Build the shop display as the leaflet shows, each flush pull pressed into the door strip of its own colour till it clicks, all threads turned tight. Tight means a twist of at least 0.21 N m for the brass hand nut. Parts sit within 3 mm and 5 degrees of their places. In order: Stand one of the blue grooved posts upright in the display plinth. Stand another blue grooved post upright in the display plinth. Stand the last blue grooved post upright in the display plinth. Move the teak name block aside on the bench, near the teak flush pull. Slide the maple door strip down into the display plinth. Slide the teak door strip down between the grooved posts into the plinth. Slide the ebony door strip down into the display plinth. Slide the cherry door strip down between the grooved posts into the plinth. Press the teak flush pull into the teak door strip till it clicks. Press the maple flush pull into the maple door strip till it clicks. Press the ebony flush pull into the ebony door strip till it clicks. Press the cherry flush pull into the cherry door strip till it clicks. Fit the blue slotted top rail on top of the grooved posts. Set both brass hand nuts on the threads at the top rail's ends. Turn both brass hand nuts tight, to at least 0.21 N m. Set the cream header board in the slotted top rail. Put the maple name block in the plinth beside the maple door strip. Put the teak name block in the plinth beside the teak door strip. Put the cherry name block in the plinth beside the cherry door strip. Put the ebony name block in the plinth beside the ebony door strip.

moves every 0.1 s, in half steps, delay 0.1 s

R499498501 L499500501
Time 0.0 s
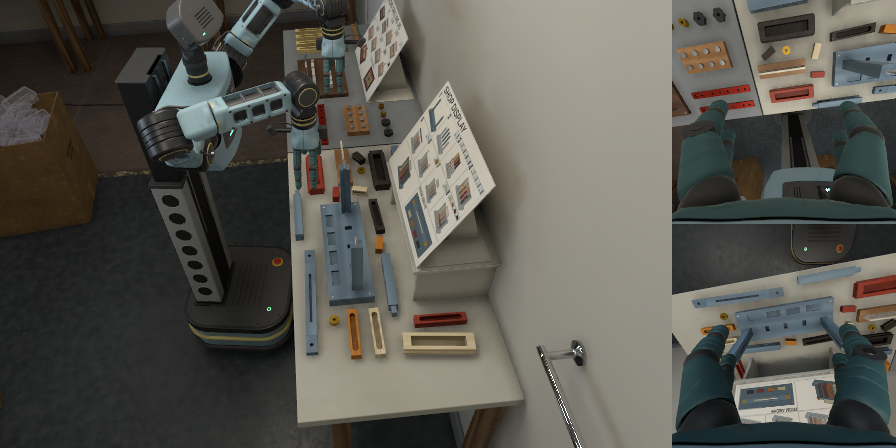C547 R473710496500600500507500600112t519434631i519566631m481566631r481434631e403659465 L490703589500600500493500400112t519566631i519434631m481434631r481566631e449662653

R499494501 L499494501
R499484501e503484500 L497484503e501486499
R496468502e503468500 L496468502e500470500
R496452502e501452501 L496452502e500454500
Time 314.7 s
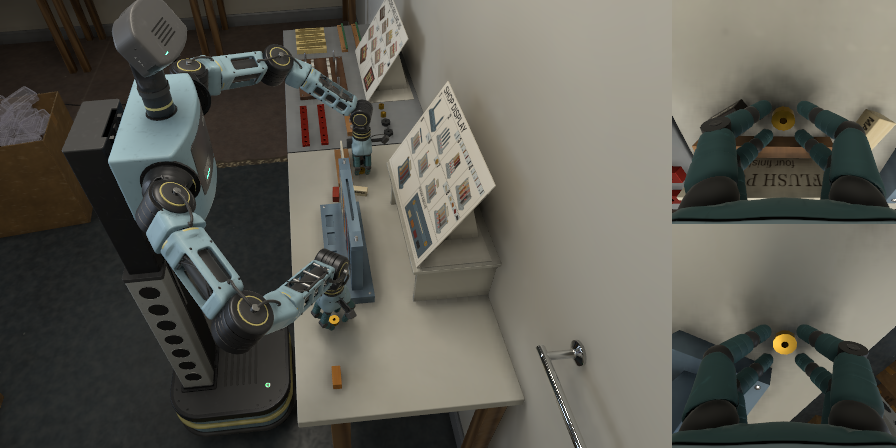C547 R485790436500600500418500443025t519479631i519521631m481521631r481479631e445703379 L509790586499600500508500400026t518521631i519479631m481479631r481521631e445693590

R499506499500500500500
hold
Rt500505500i500496500m500496500r500505500 Lt500495500i500505500m500505500r500495500
hold
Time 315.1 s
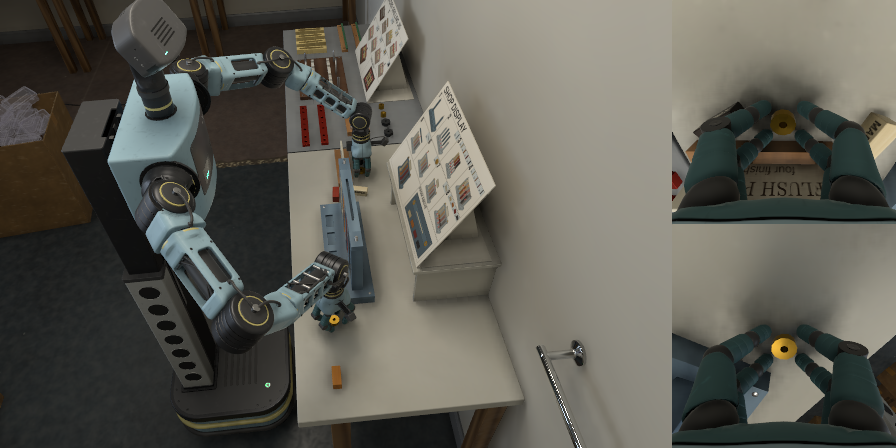C547 R485791435500600500418500443025t519480631i519521631m481520631r481480631e445703379 L509791586500600500508500400025t518520631i519480631m481480631r481520631e445694590

R497500500t500505500i500496500m500496500r500505500 Lt500494500i500505500m500505500
Rt500505500i500496500m500496500r500505500 Lt500494500i500505500m500505500r500495500
Rt500505500i500496500m500496500r500505500 Lt500494500i500505500m500505500r500495500
Rt500505500i500496500m500496500r500505500 Lt500494500i500505500m500505500
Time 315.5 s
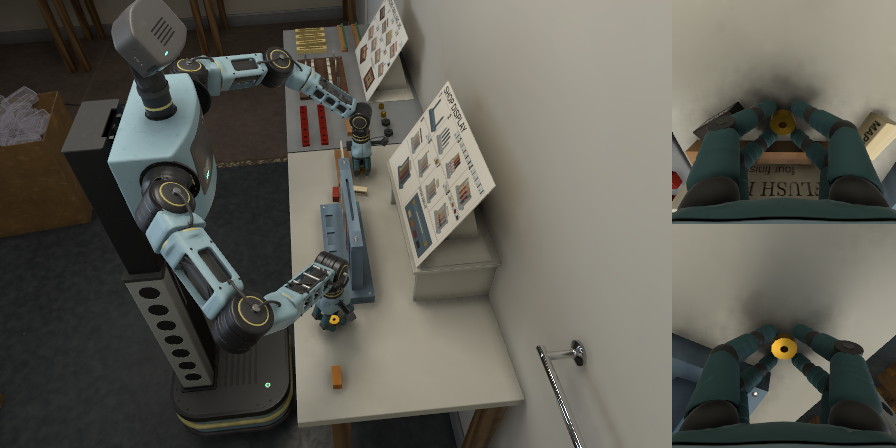C547 R485791436500600500418500443013t519486631i519516631m481515631r481486631e445703379 L509791586500600500508500400011t518513631i519486631m481486631r481514631e445694590

Rt500506500i500496500m500496500r500505500 Lt500494500i500505500m500505500r500495500
Rt500505500i500496500m500496500r500505500 Lt500494500i500505500m500505500r500495500
Rt500506500i500496500m500496500r500505500 Lt500494500i500505500m500505500r500495500
Rt500505500i500496500m500496500r500505500 Li500506500m500506500r500495500
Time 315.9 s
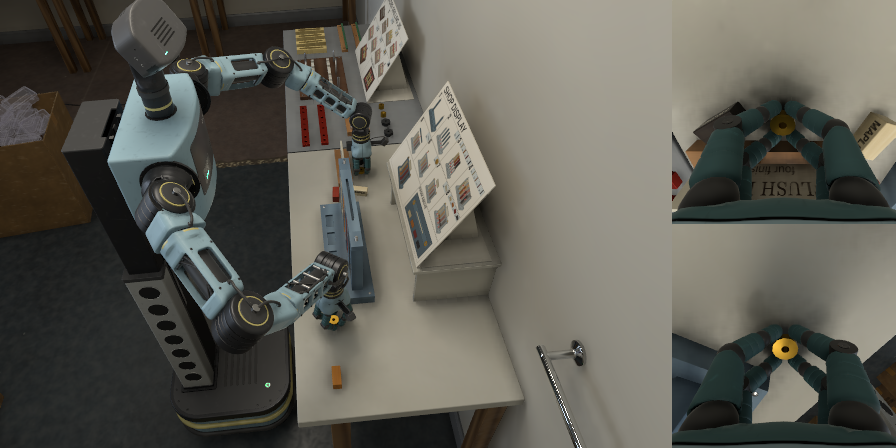C547 R485791436500600500418500443003t519492632i519511631m481511631r481492631e445703379 L509791586500600500508500400000t518506632i519491631m481491632r481508631e445694590

Rt500502499i500499499m500499499r500501499 Lt500498500i500503500m500503500r500497500
Rt500504498i500494498m500494498r500506497 Lt500495498i500507497m500507497r500494498
Rt500506496i500490495m500490495r500510494 Lt500491496i500511495m500511495r500490495
Rt500507496i500488494m500488494r500512494 Lt500489495i500514493m500514493r500487494
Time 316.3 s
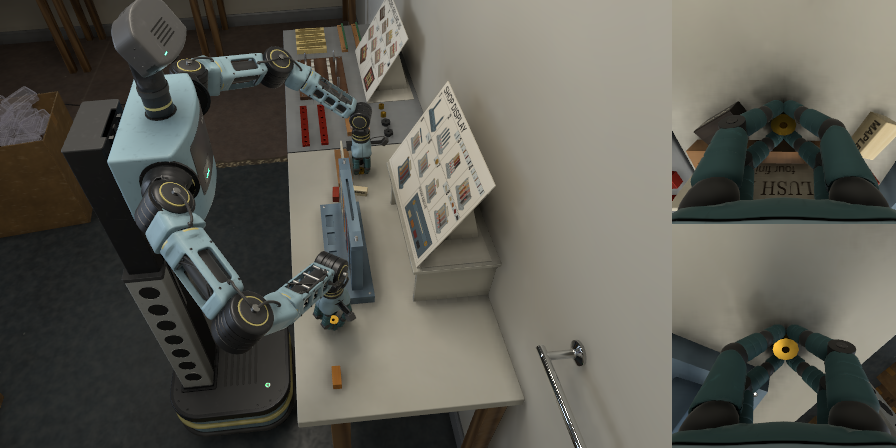C547 R485791435500600500418500443000t519495630i519509630m481508630r481494630e445703379 L509791586500600500508500400000t518505632i519493631m481493631r481507631e445694590

Rt500507496i500489495m500489495r500511495 Li500514493m500514493r500487493
Rt500506497 Lr500488494
Lt499495497i500510495m500509496r500491496
Li500511495r500491496
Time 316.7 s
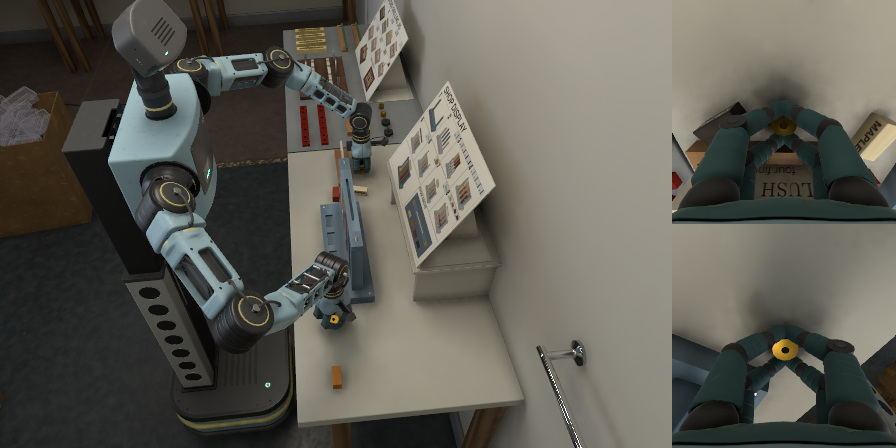C547 R485791436500600500418500443000t519496630i519508629m481507630r481496629e445703379 L509791586500600500508500400000t519501630i519496630m481498630r481504630e445694590

Lt499493497i500512494m500509495r500490495
hold
R500496500 L499494499t499494497
R499476501 L499476499t499493497e504486504
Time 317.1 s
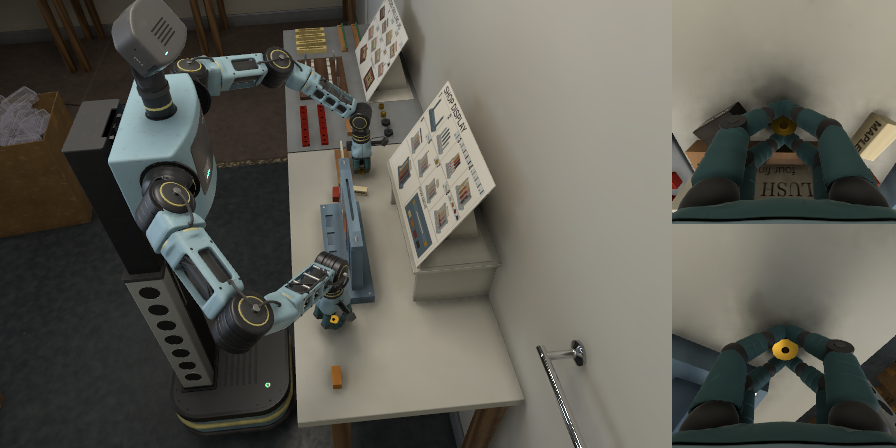C547 R485791436500600500418500443000t519496630i519508629m481507630r481496629e445703379 L509791586500600500508500400000t519501630i519495630m481498629r481504630e445694590

R499456501 L497456500m500510495e497470514
R497436500 L497438500e495462520
R497426500 L496428499e491456521
R497408503500496503500 L497416486r500489495
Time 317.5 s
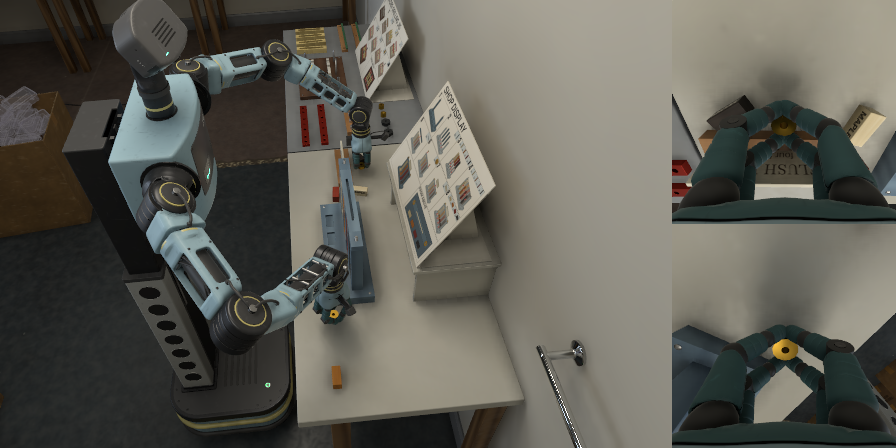C547 R485782436500600500418500443000t519496630i519508629m481507630r481496629e444699377 L509783586500600500508500400000t519501630i519495630m481498629r481504630e444687593

R496392507497492506500 L492402470500500503500t499493496
R496370513496486507500 L488388449502500504500
R496358518495482509500e523454502 L480378431503500506500
R503350525497482509500 L474374417503500506500t499497498i500509496m500506497r500493496
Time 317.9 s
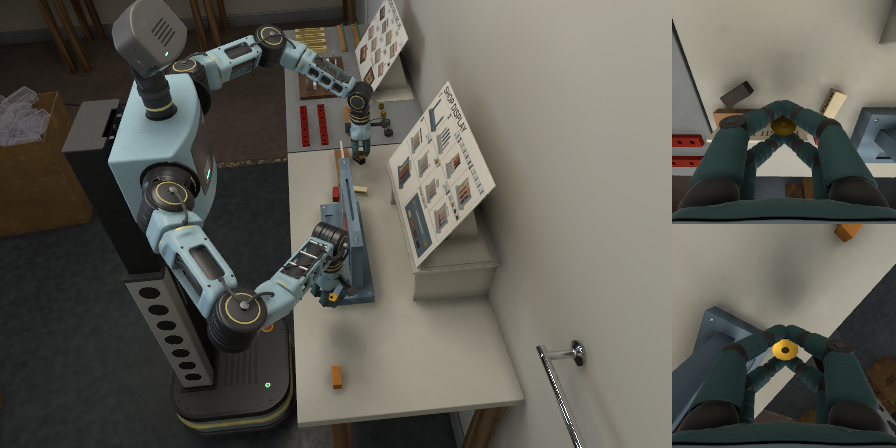C547 R485758438497600498423496437000t519496630i519508629m481507630r481496629e445693375 L507762577499600501508501400000t519501630i519495631m481498630r481504630e441677597

R512350534497484509500 L471376412504500504500t499493497i500513494m500510495r500489494
R528358549499492507500 L468380406504500504500e504442490
R542372563500502503500 L468384400506502503500
R558396575501516499500 L467390393504502501500
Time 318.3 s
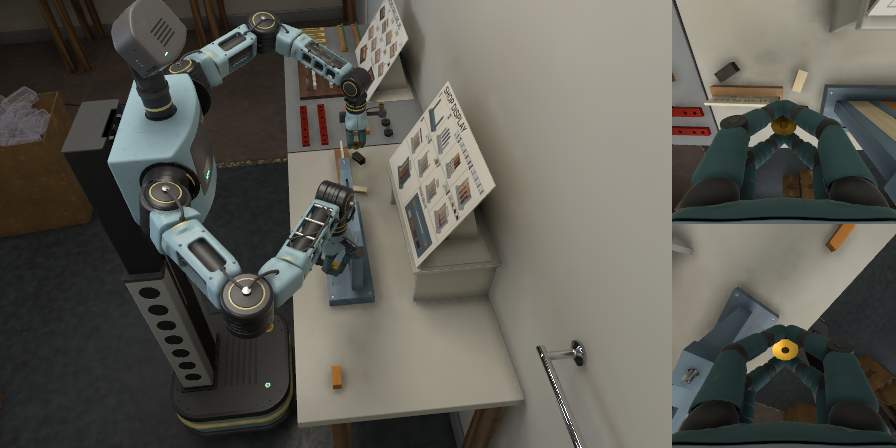C547 R489737445494600498426494433000t519496630i519508629m481507630r481496630e453686380 L503744563498600504508504400000t520501630i519495631m481498630r481504630e440667597

R565422579504524493500 L466400388501504499500t499499499i500506498m500503499r500496499
R561448569504526490500 L465418383497506497500
R548470554504522490500 L466436385493510499500t499493496i500513493m500510494r500489494e523466464
R528484532501514493500 L472456399492510500500t499498499i500506497m500504498r500495498
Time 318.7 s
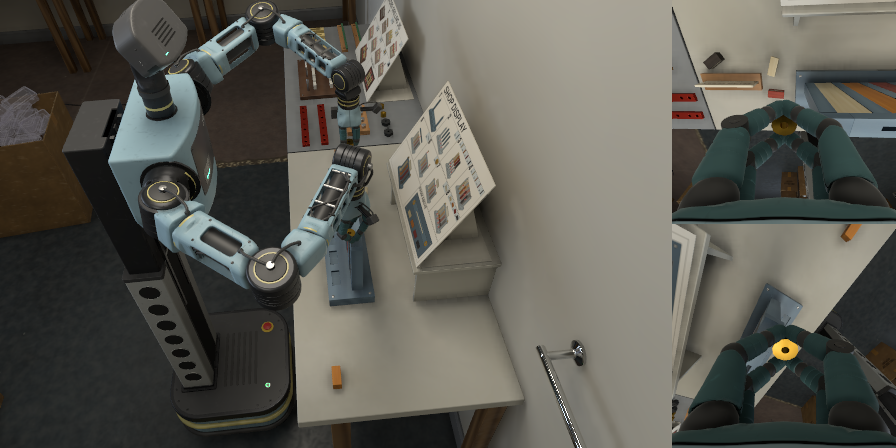C547 R499726457498600500417498444000t519496630i519508629m481507630r481496630e463684391 L498729544500600504504504400000t520502630i519496631m481498630r481504630e442660593

L478474418490508502500m500505498r500494498
L486486451493506502500t499492497i500512494m500510495r500489495
L492494476t499497498i500508496m500506497r500493496
R499500501501500499500 Lt499492496i500512494m500510495r500489494
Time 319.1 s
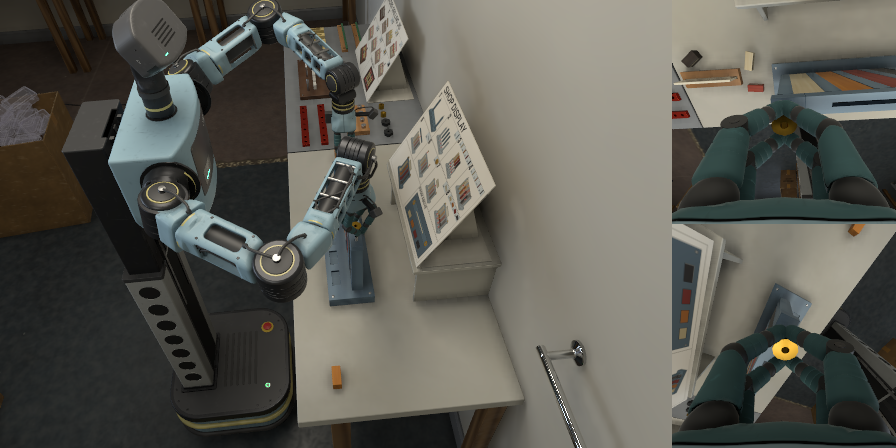C547 R501726459499600500415499447000t519496630i519508629m481507630r481496630e464683393 L495726533500600500500500400000t520501630i519495631m481498630r481504630e445658589

hold
Lm500511495
Lt499498498i500508496m500506497r500493497
Lt499493496i500514493m500510494r500488494
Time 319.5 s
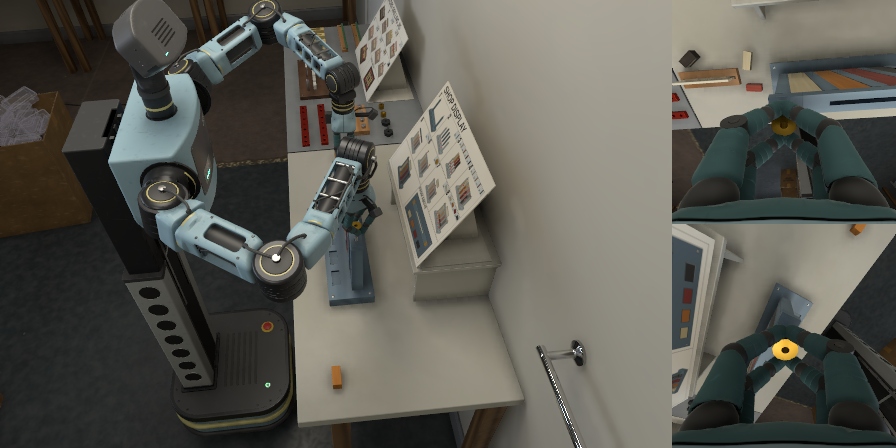C547 R501726459500600501415500447000t519496630i519508629m481507630r481496630e464683393 L495726533499600500500500400000t520501630i519495631m481498630r481504630e445658589

Lt499493497
R497498500 Li500513494
hold
hold
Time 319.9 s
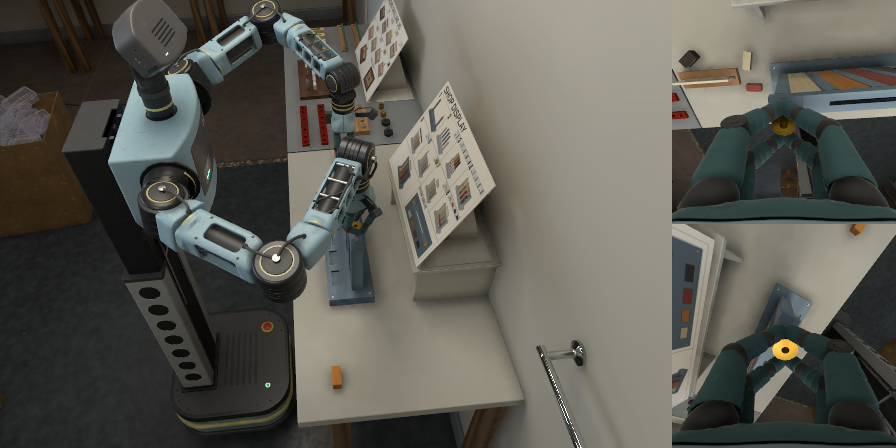C547 R501726459500600501415500447000t519496630i519508629m481507630r481496630e464683393 L495726533499600500500500400000t520501630i519495631m481498630r481504630e445658589

R497506500 L497506500m500511495
R497514500 L497516500
R497526500 L496526502
R499534499 L496532502
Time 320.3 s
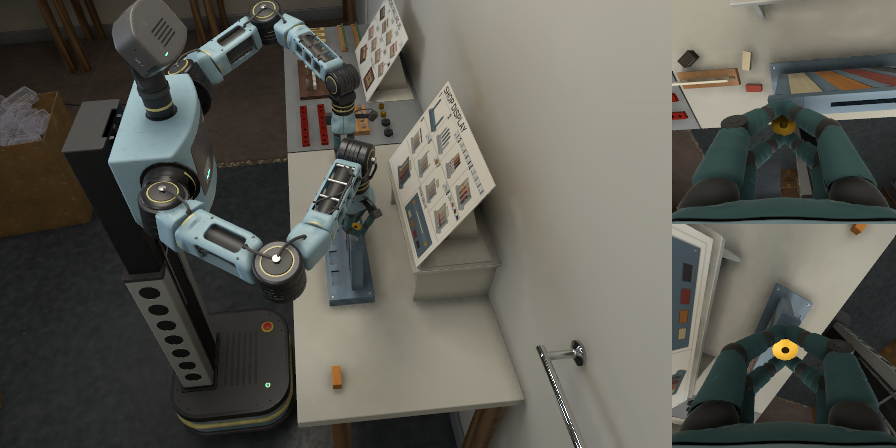C547 R501729459500600501415500447000t519496630i519508629m481507630r481496630e464684393 L495729533499600500500500400000t520501630i519495632m481498630r481504630e445659589

R499534499 L496530502
R497528500 L497526500t499501500i500504498m500501500r500498499
R497520500 L497518500t499493497i500514493m500511495r500488494
R497512500 L497512500
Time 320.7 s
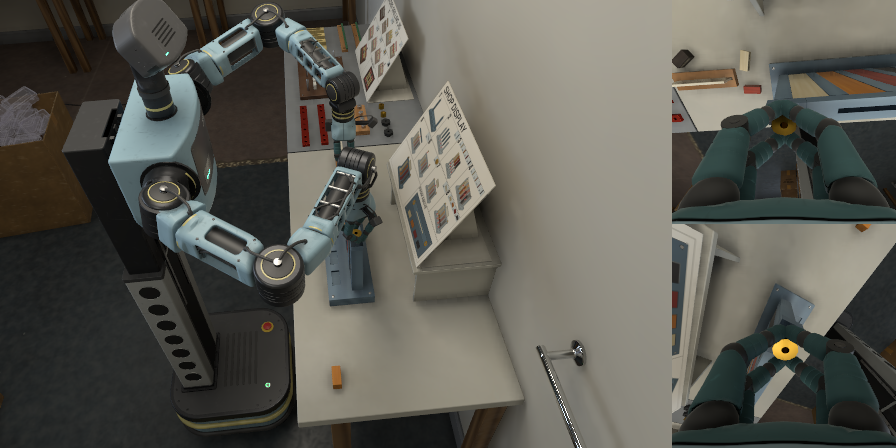C547 R501733459499600501415500447000t519496630i519508629m481507630r481496630e463687393 L495733533499600500500500400000t520501630i519495631m481498630r481504631e446661589

R497506500 L497506500t499492496m500510494
Lt499503500i500502499m500498500r500499500
Lt499493496i500514493m500511494r500487494
hold
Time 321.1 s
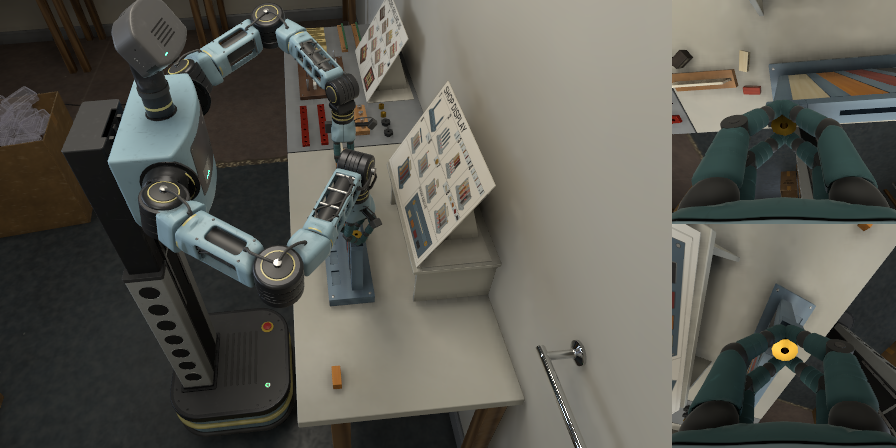C547 R501734459500600501415500447000t519496630i519507629m481507630r481496629e463687393 L495734533500600500500500400000t520501630i519495631m481498630r481504631e446662589

Lt499492497
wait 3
R497500500499500499500 L497502500
R497498500499508499500 L497504500500506497500
R497498500499544499500 L497504500500542497500t499504501i500502499m500498501r500501500
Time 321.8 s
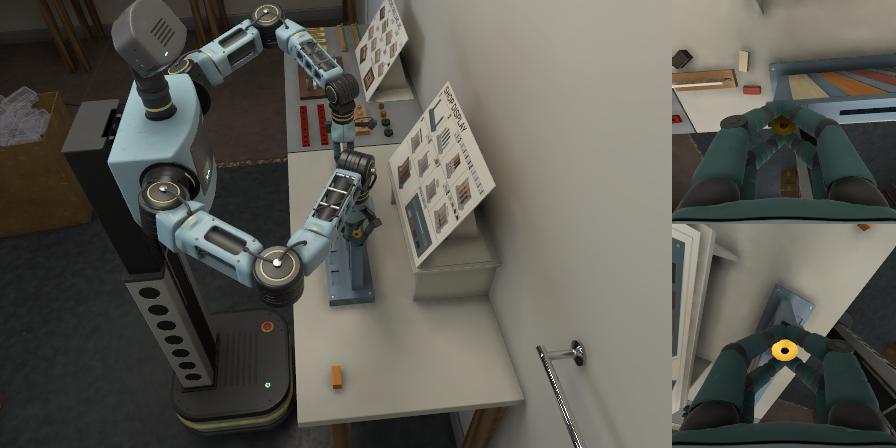C547 R501734459500600500415500447000t519496630i519507629m481507630r481496630e463687393 L495733533500600500500500400000t520500630i519494632m481498630r481504631e446662589

R497498500500586500500e503498503 L497504500499584499500t499493496i500515492m500511494r500487493e501506501
R497498500500616500500 L497502500500616500500
R497498500500626500500 L497502500500628500500t499493497
R497498500500630500500 L497502500500630500500e503510500
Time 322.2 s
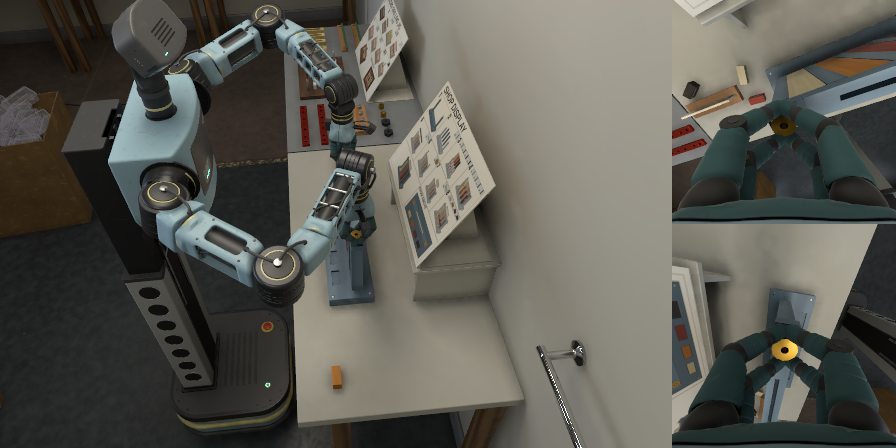C547 R501734459500600500400500493000t519495630i519507629m481507630r481496630e463687393 L495734533501600500454500411000t520500629i519493632m481499630r481506631e446663590

R497500500500630500500 L497502500500632500500
R497500500500630500500 L497502500500632500500
R497498500501630501500e502504504 L499502499500632500500e504510498
R497498500501632501500 L499502499500630500500
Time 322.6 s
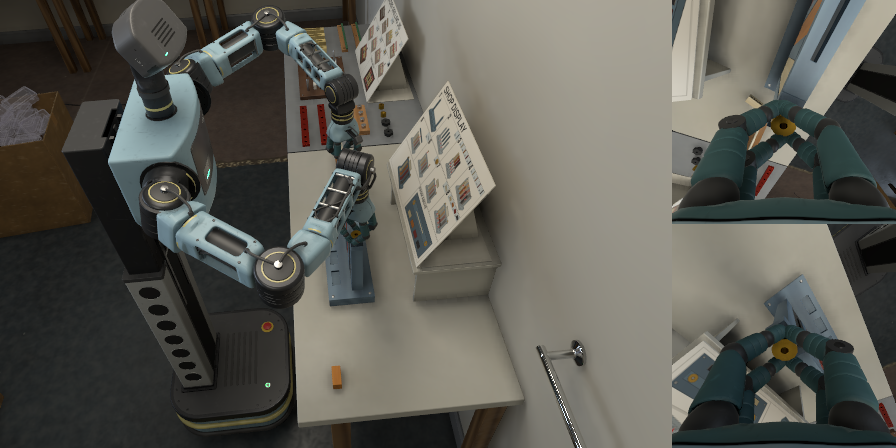C547 R501734459500600500431500572000t519495630i519507629m481507630r481496630e463688393 L495734533500600500402500479000t520499629i519492632m481499629r481506632e446664590

R497498500501632501500 L497502497500630500500
R497498500500630500500 L496500499500630500500e504506496
R499498501500630500500e503504506 L496500499500630500500
R499498501500630500500 L497500497500630500500
